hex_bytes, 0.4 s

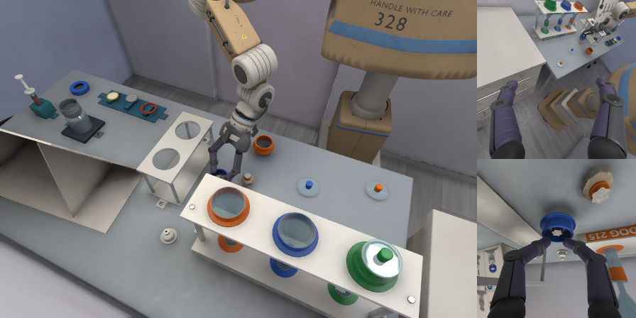R -63 626 419, -41 83 -38, 68 0 -74, 19, tips 0 -17 146, 0 18 146. L 711 330 412, -76 61 -20, -50 -36 79, 126, tips 0 75 146, 0 -74 147. Base. Camera 688, -1 80 59, 100 2 0

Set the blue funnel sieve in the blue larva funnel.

8008008008008008006D88006E6801800907800800800800800800800000800800800800800800800800800
